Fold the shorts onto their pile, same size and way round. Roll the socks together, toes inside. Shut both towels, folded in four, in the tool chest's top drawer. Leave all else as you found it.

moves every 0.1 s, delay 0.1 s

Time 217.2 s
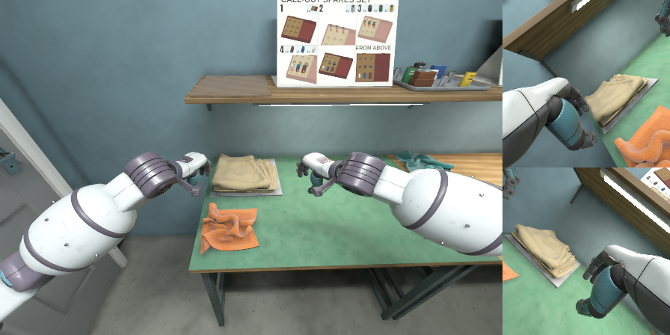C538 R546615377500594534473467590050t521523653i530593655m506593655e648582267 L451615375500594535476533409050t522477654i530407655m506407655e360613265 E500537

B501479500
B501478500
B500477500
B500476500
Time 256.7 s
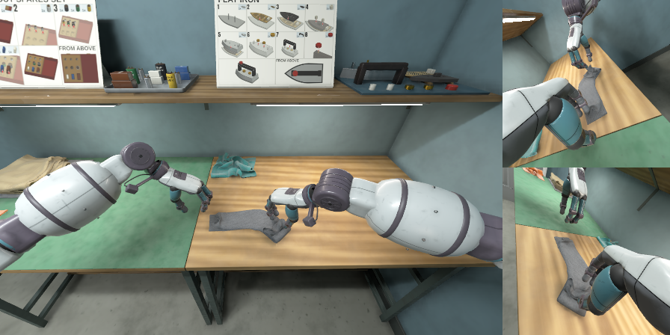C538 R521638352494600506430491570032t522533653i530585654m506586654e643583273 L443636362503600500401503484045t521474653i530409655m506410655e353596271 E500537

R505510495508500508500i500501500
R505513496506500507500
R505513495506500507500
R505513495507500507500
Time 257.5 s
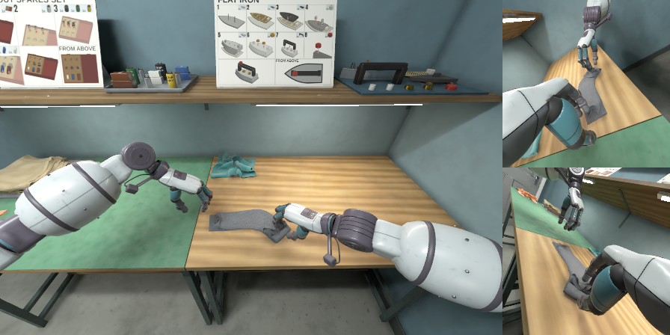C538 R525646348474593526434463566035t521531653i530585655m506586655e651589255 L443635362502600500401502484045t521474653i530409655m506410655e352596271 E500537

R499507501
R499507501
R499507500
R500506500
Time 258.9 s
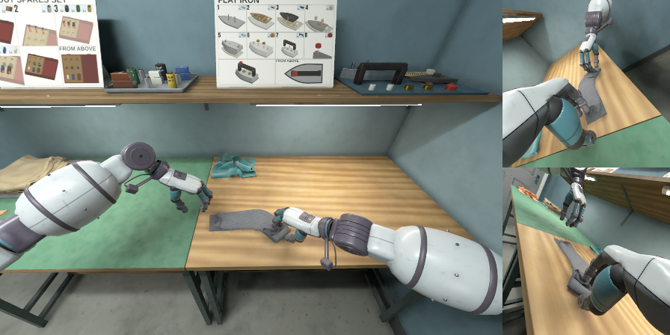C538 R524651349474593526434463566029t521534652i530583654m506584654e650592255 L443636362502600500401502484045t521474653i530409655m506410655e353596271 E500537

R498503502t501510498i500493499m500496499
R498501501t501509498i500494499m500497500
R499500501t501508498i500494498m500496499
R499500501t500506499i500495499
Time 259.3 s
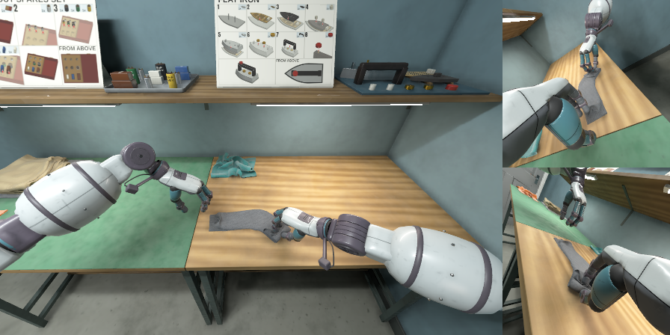C538 R523652350474593526434463566011t523546650i530575653m506580653e649593255 L443636362502600500401502484045t521474653i530409655m506410655e353596271 E500537

R498501502t500505499i500496499m500496499
Ri500496500
R499501501t500504499i500496499m500497500
R499501501t500504499i500496499m500497500
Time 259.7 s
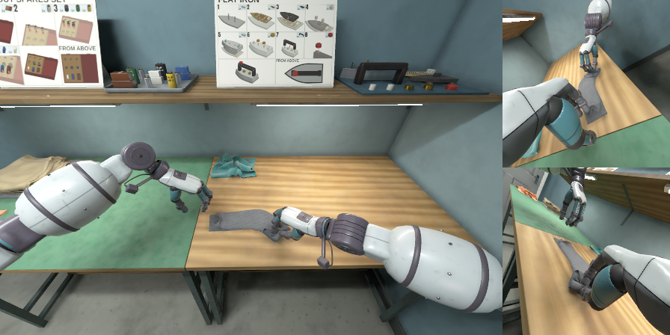C538 R523652350474593526434463566005t522549650i530573653m506576652e648594256 L443636362502600500401502484045t521474653i530409655m506410655e353596271 E500537

R499501502t500505499i500495499
R498502502m500497500
R498502502t500506499
Ri499494498m500497499
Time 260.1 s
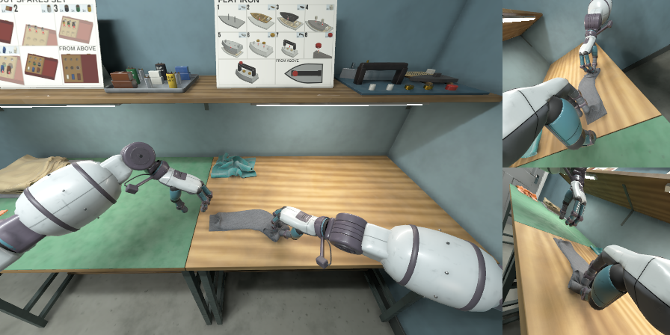C538 R522652351474593526434463566004t522549650i530571653m506574653e648594256 L443636362502600500401502484045t521474653i530409655m506410655e353596271 E500537

R499501501t501507498m501497499
Ri500493498m501496499
Rt501507498
Rm500497500
Rt500508497
Ri499493498m500497499
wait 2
Rt501514495i500490496m500495498
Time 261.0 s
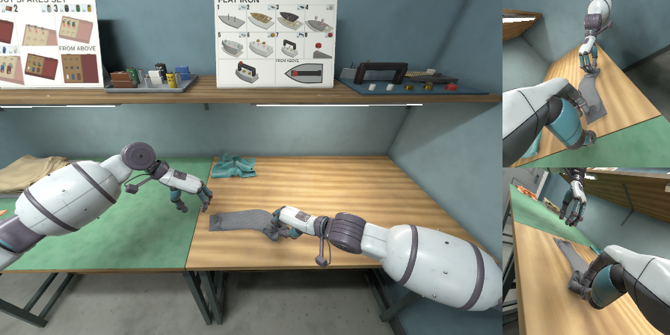C538 R522652351474593526434463566002t522549651i530571653m506572653e647595257 L443636362502600500401502484045t521474653i530409655m506410655e353596271 E500537

R500500500t502515495i500489496
hold
R499499501i499488496
R497493503495500496500t501515494m500495498e498489516
R496488505491500491500t501515494e494482529
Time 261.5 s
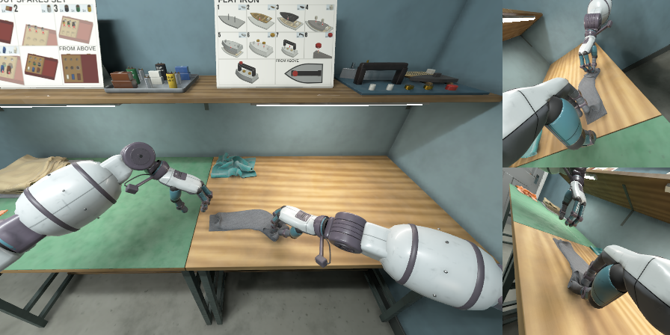C538 R522652351475593525434464566000t522550651i530571654m506571653e647594257 L443636362502600500401502484045t521474653i530409655m506410655e353596271 E500537

R494485506489500488500i500487495
R493486506488500488500m501496499
R494488506488500488500
R494491507488499488500t502515494
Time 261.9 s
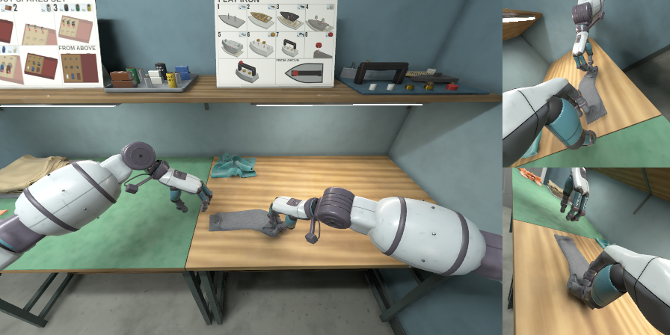C538 R520646353491599510430487570000t522551651i530571654m506568652e644588270 L443635362502600500401502484045t521474653i530409655m506410655e353596271 E500537

R493493507488499488500i499487495m500497499
R492494508489499488500t502516494
R491494508489499488500
R492494508489499488500
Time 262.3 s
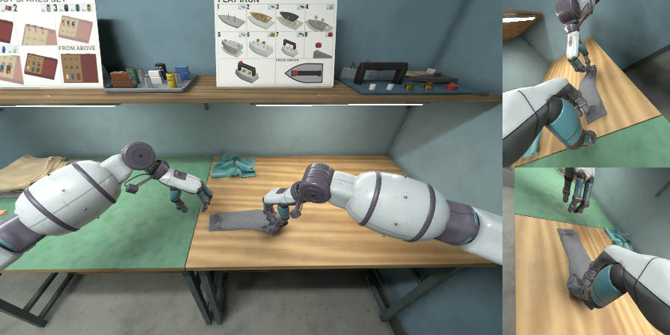C538 R518643355508599493429511569000t522551651i529570654m506567652e634584284 L443635362502600500401502484045t521474653i530409655m506410655e353596271 E500537

R492495507489499488500i500486495m500497499
R492495507489498489500e471488531
R492498507489498489500
R492501507490498489500t502517494
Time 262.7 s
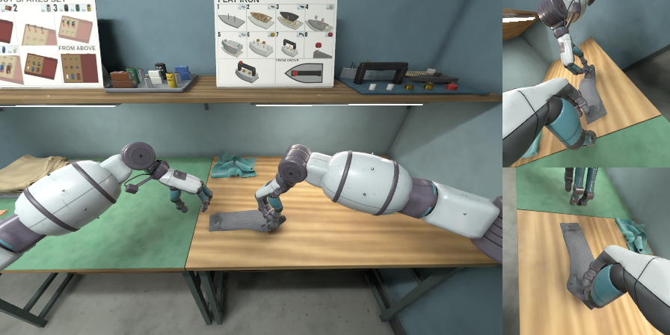C538 R515641358527593475432537563000t522550651i530570654m506567652e619579301 L443635362502600500401502484045t521474653i530409655m506410655e353596271 E500537

R490504506491498489500
R490504506491498488500m500497499
R491504506491498488500i499486495
R491503506491497489500t502518493
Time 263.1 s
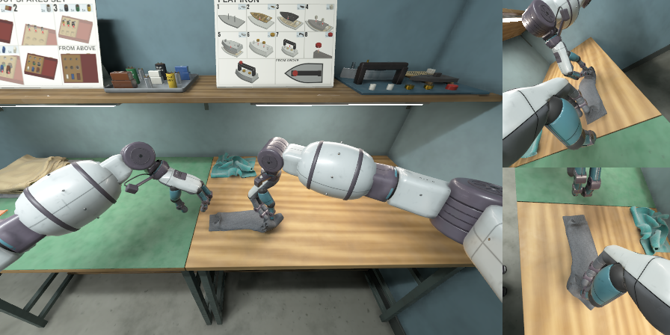C538 R512642360541584464437555555000t522551652i530570654m506566652e608578309 L443635362502600500401502484045t521474653i530409655m506410655e353596271 E500537

R491503506491497490500i499485495
R492505506491498489500m500497499
R494508504492498489500
R495511502493497490500i499485494
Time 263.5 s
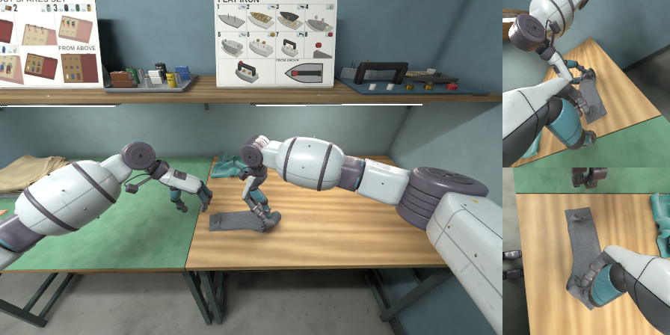C538 R509643362555570455446571544000t522551652i530569654m506565652e593576317 L443635362502600500401502484045t521474653i530409655m506410655e353596271 E500537

R497513501493497491500t502519493
R498512501494498492500m501497499
R499508501496499495500
hold
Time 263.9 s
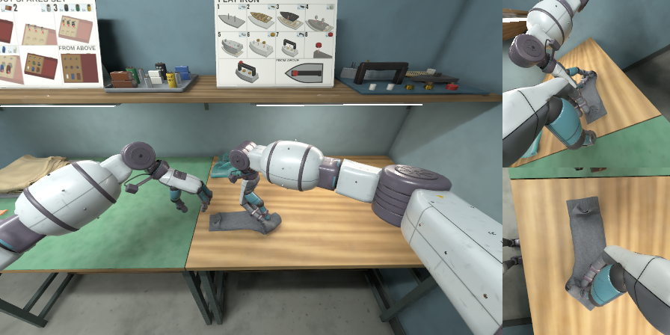C538 R509648362565558450454582535000t522551652i529569654m506565652e581578321 L443635362502600500401502484045t521474653i530409655m506410655e353596271 E500537

R500500500
Ri500484494m500496499
hold
Rt502520492
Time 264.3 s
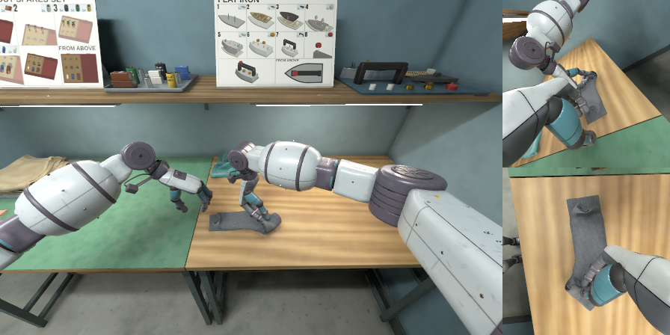C538 R509648362565557450454582534000t522551652i530569655m506565653e579578322 L443635362502600500401502484045t521474653i530409655m506410655e353596271 E500537

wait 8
R498501501500499500500
R496501502500498500500
R495501502500497500500
R495501502500497500500e494496503
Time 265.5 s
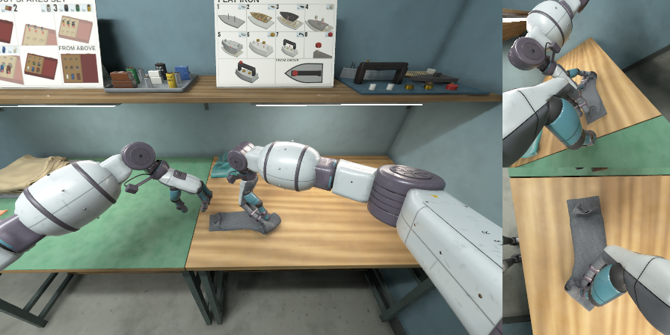C538 R508648363566557451454582534000t522551652i531569655m506564653e578578322 L443635362502600500401502484045t521474653i530409655m506410655e353596271 E500537

R495502503500498500500
R496501503500498500500
R498499501t501513495i499490496m500501499
R500498500t500499499i499500499m500508501
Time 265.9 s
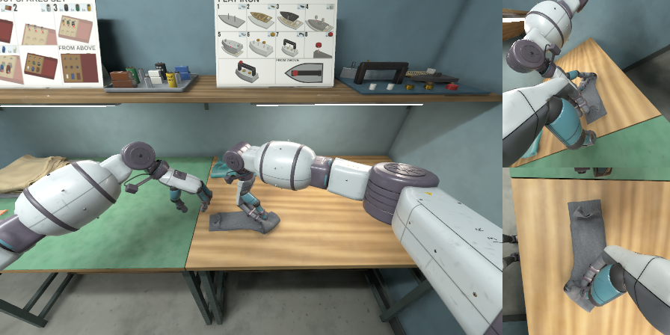C538 R506649364568557454453582532000t522551652i531569655m506564653e575577323 L443635362502600500401502484045t521474653i530409655m506410655e353596271 E500537

R501497500t499489501i499507500m500512502
Rt499487501i499508500m500512502
R500498500t500488501i500509500m500509501
R500498500t500495501i500504500m499507501
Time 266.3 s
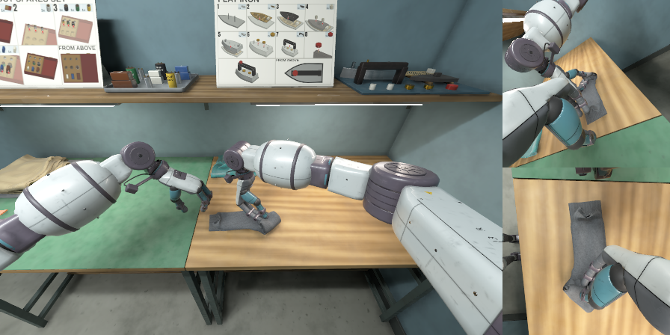C538 R506648364568557454453582532014t521541653i530575654m506575654e576576323 L443635362502600500401502484045t521474653i530409655m506410655e353596271 E500537

R497497502t500499500i500501500
R493497504t500501500
R490497506
R490496506
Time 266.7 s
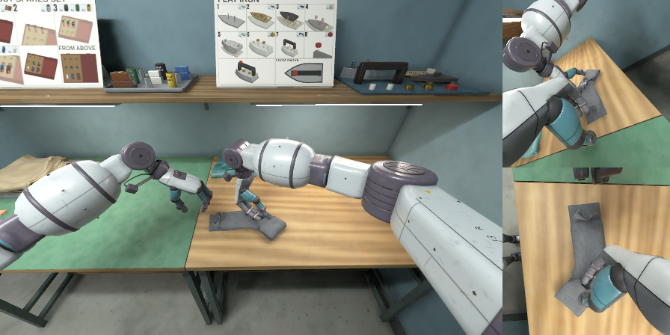C538 R504646365568557454453582532020t521538653i530578654m505580655e573576324 L443635362502600500401502484045t521474653i530409655m506410655e353596271 E500537

R490496506
R492496505501500501500m500498500
R497493502504500505500m501497500
R501488500506500509500
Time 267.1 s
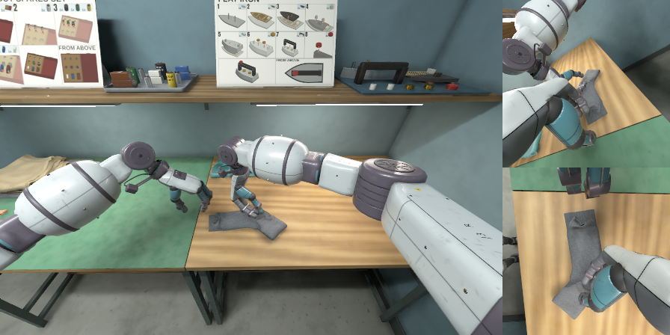C538 R501645367568558454452582532020t521538653i530578654m505581655e570575324 L443635362502600500401502484045t521474653i530409655m506410655e353596271 E500537

R505486498507500511500
R505486497508500512500
R504487497508500512500
R503487498507500511500e531497490
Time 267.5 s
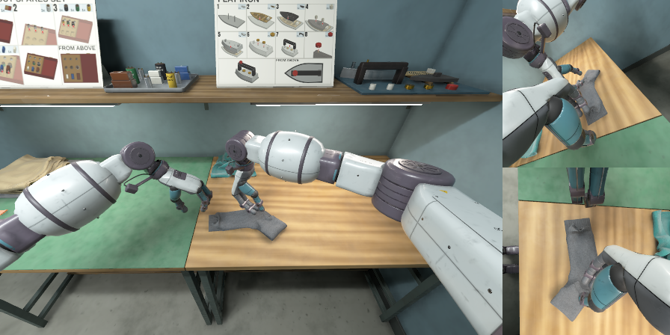C538 R501640367558572461440570540019t521538653i530578654m506578655e582574321 L443635362502600500401502484045t521474653i530409655m506410655e352596271 E500537

R503487498507500511500e530497489
R504487498507501512500
R505488497507501512500
R505488497507500511500
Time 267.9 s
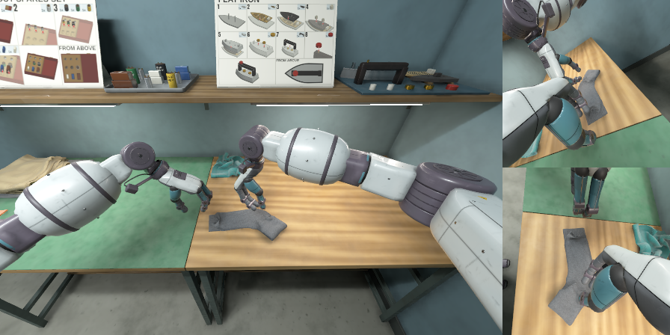C538 R502635366544585471430553547019t521538653i530578654m506578655e596574317 L443635362503600500401503484045t521474653i530409655m506410655e353596271 E500537

hold
R500498500501500502500
hold
R500500500
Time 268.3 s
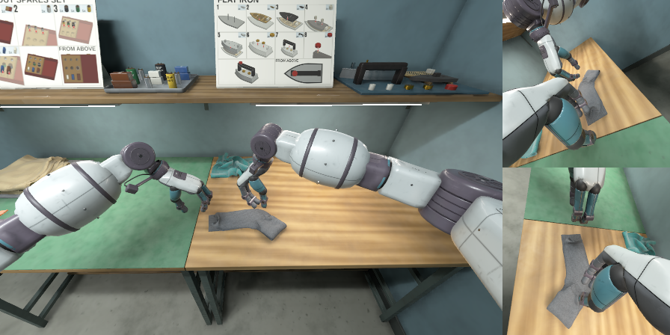C538 R503632366535591477425542551019t521538653i530578654m506578655e603575313 L443635362502600500401502484045t521474653i530409655m506410655e352596271 E500537

R502501499501500501500t500498500i500502500m500502499
R508502494504502505500t500494500i500506500m500506499
R514503490508504510500t500491500i500509500m500509500
R517504487510505513500t500490500i500510500m500510500
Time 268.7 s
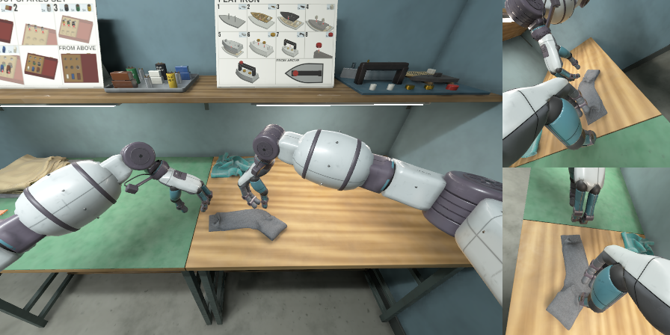C538 R504632365532592478424539552023t521537653i530580654m506580654e607576310 L443636362502600500401502484045t521474653i530409655m506410655e353596271 E500537

R518504486510504513500
R517504486510504513500i500503500
R516505486510505513500e538508462
R516505486510505512500
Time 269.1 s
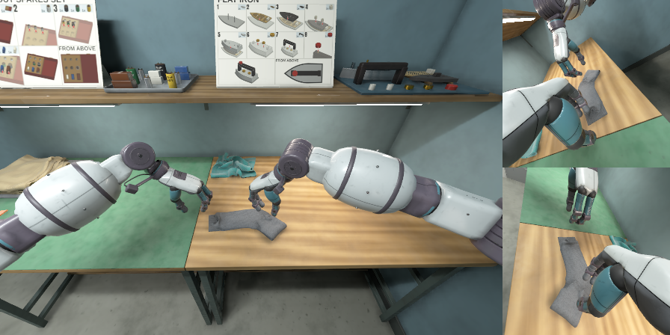C538 R510634360513599492423515562042t521527653i530589654m506589654e624581296 L443635362502600500401502484045t521474653i530409655m506410655e352596271 E500537

R517505487510504512500
R517506486510504513500
R516506487509504513500
R511509490508503510500
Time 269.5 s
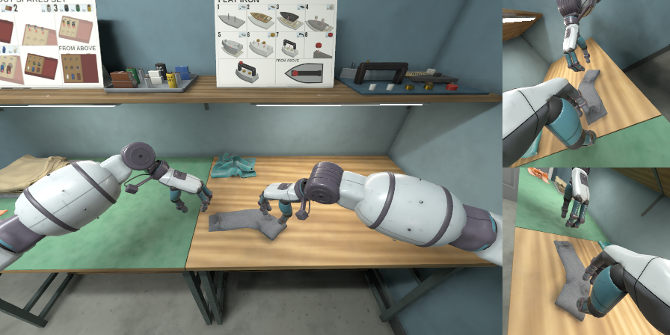C538 R516636355494600507427491568042t521527653i530589654m506590654e639585278 L443635362503600500401503484045t521474653i530409655m506410655e353596271 E500537

R506512494507501508500
R503514496506501507500
R503514498507501507500
R503514497507501507500
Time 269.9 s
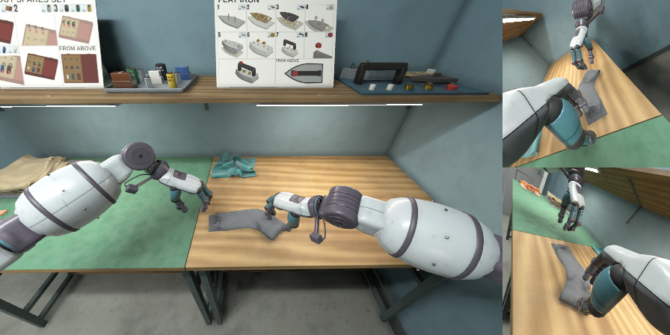C538 R519640352481597518431474568042t521527653i530589654m506590654e646588266 L443636362502600500401502484045t521474653i530409655m506410655e353596271 E500537

R504514496506501506500
R502511498
R500508500501500501500
R498507501
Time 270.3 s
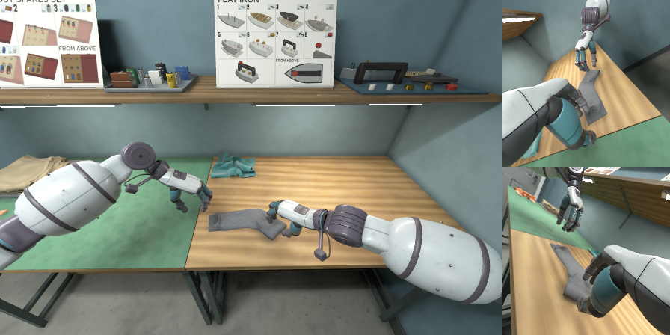C538 R520646351474593526434463566042t521527653i530589654m506590654e647593259 L443635362502600500401502484045t521474653i530409655m506410655e352596271 E500537

R499508501
R500507501
R500507500
R499507500
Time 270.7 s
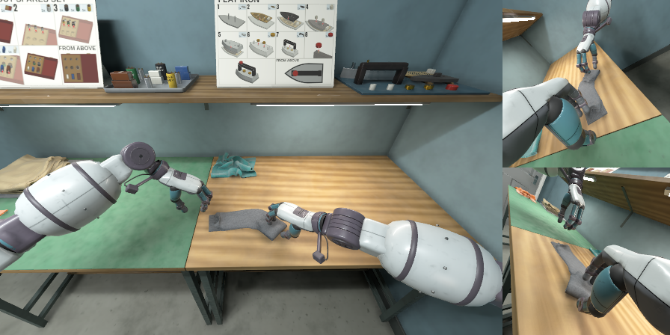C538 R520649352474593526434463566042t521527653i530589654m506590654e646595258 L443636362502600500401502484045t521474653i530409655m506410655e353596271 E500537

R499506501
R500504501
hold
hold
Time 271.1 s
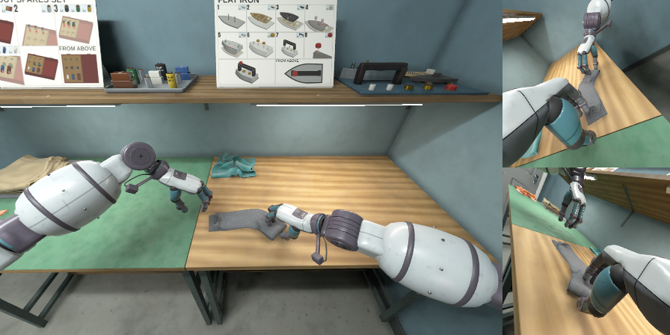C538 R520650352474593526434463566041t521528653i530589654m506590654e646596259 L443635362502600500401502484045t521474653i530409655m506410655e353596271 E500537

R499504502t500500501i500499500m500499500
R498504502t500504500i500496500m500496500
R498505503
R498505503t500504500i500495500m500495500
R498504503i500496500m500496500
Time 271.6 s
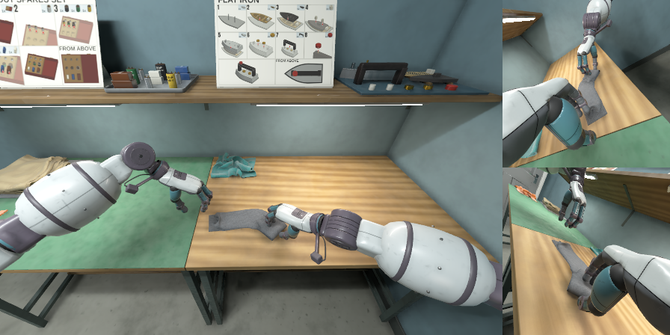C538 R519651352474593526434463566035t521531653i530586654m506587654e646596259 L443635362502600500401502484045t521474653i530409655m506410655e353596271 E500537

R498504503t500501500i500496500m500496500
R497504503t500501500i500496500m500496500
R497504503t500503501i500496500m500495500
R498504503t500506501i500496500
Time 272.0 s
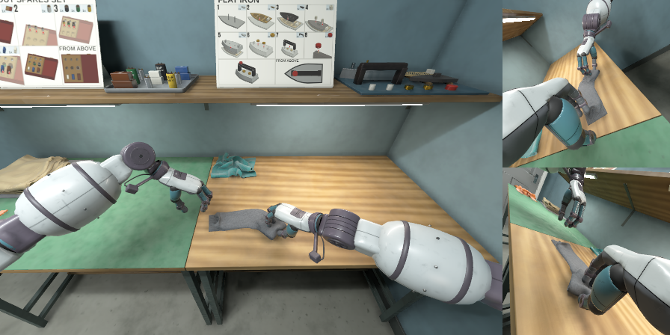C538 R518651353474593526434463566026t521535652i530581654m506582654e645597260 L443635362502600500401502484045t521474653i530409655m506410655e353596271 E500537

R498504503t500506501i500496500m500496500
R498504502t500502500i500496500m500496500
R498503502t500502500i500495500m500496500
R498503503t500502500i500495500m500496500e499500503
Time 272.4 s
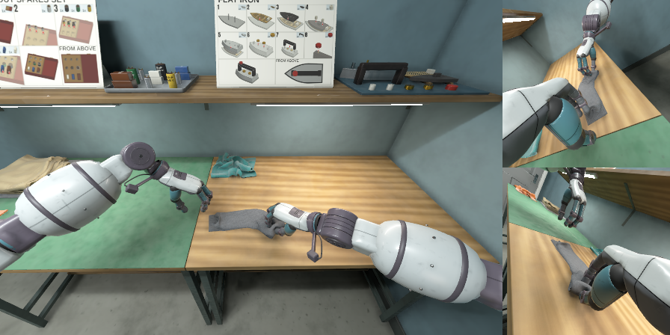C538 R517652354474593526434463566014t522542653i530577655m506577654e644597261 L443635362502600500401502484045t521474653i530409655m506410655e353596271 E500537

R497504503i500495500m500496500
Ri500495500m500496500
R498503502t500501501i500494500m500496500
Rt500502501i500494500m500496500
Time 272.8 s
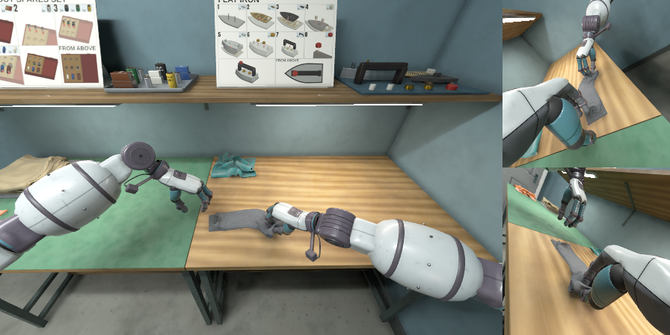C538 R517652355474593526434463566007t522545652i530572655m506572654e644597262 L443635362502600500401502484045t521474653i530409655m506410655e353596271 E500537

R499504502i500493499m500495500
Rt500499500i500492499m500495500
Ri500496499m500494500
Rm500494500
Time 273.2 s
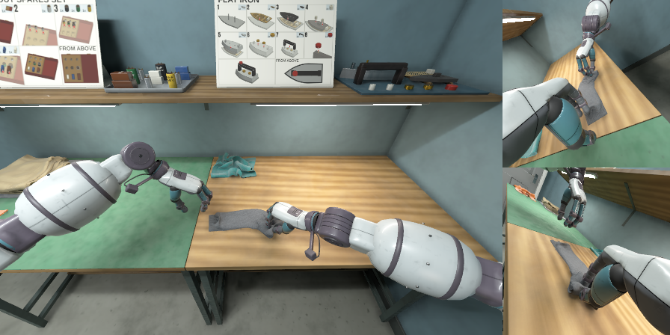C538 R516651355474593526434463566004t522544654i530569656m506569655e643597262 L443635362502600500401502484045t521474653i530409655m506410655e353596271 E500537

Rm500493499
Rt500504499i500493498m500498498
Rt501511497i499488496m500497497
Rt501517495i499485495m500495496
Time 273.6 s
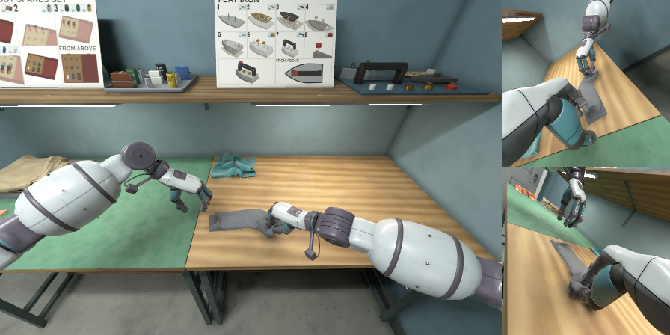C538 R516651355474593526434463566003t521543653i530567656m506565655e643597262 L443635362502600500401502484045t521474653i530409655m506410655e353596271 E500537

Rt502518495i499485495
hold
Ri499485494m501494497
Rt502518494i499484494
R500504501t502523491i498481492m501492496
Rt502524491i498480492m500491496
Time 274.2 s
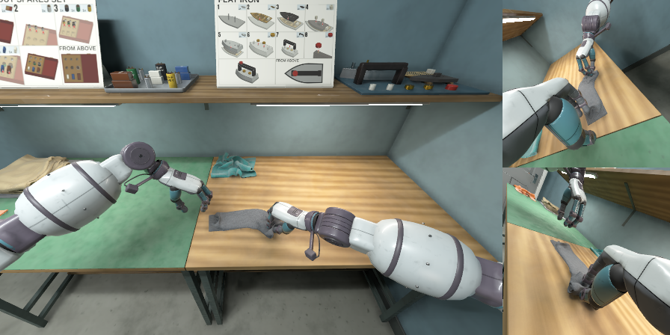C538 R516652355474593526434463566001t522545653i531566656m506565654e643597262 L443635362502600500401502484045t521474653i530409655m506410655e353596271 E500537

R500503501
R501502501t503524491
R501501501
hold
R500498502499500499500
R498493503496500496500t504525491
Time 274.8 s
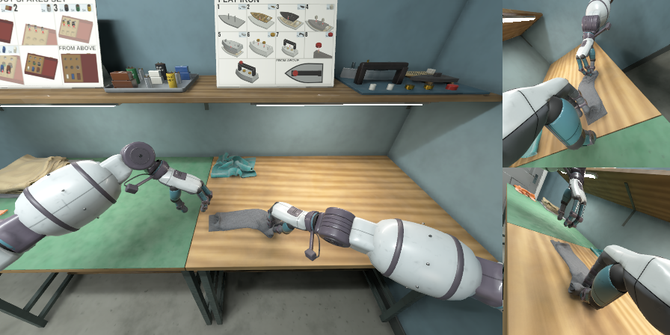C538 R516651355474593526434463566000t520545653i525566656m505564654e643597262 L443635362502600500401502484045t521474653i530409655m506410655e353596271 E500537

R497489504494500494500
R496488504493500493500
R496488504493500493500i504479492
R496488504493500493500
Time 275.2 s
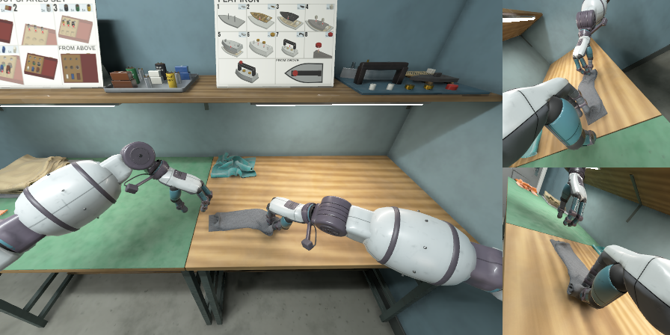C538 R515648356481596519432473568000t520545653i525566655m505564654e642593268 L443635362502600500401502484045t521474653i530409655m506410655e353596271 E500537

R496489504493499492500
R495490505492498491500i492484493
R494492506491496490500i491487494
R492492506490496489500e480484533
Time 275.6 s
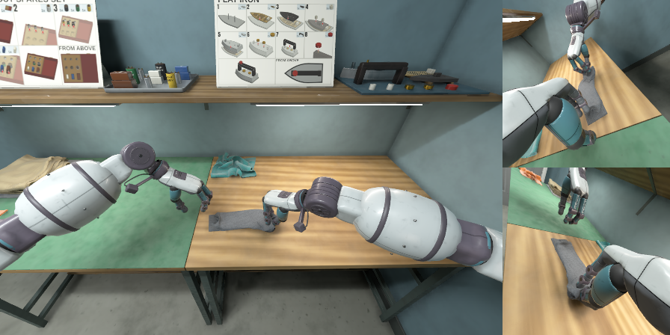C538 R514643358492599508429488569000t520545653i536561654m505563654e637589278 L443635362502600500401502484045t521474653i530409655m506410655e353596271 E500537

R492492507490496489500i497483492m502491496
R493492506490496489500
R493492506490496489500
R493492506491496489500
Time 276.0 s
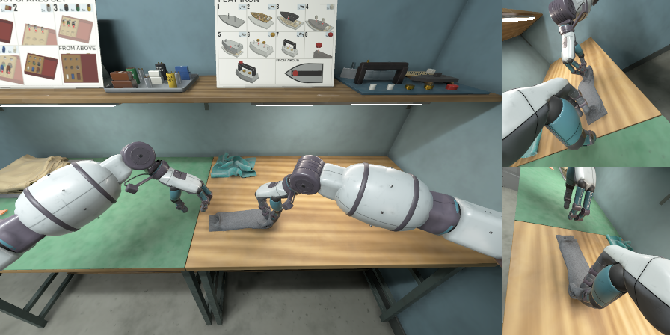C538 R512640359508599494424510565000t515545653i526564655m506565655e628583292 L443635362502600500401502484045t521474653i530409655m506410655e353596271 E500537

R492495506491496488500
R490500506491495488500
R488504506492494488500
R488505506492494488500i503482493
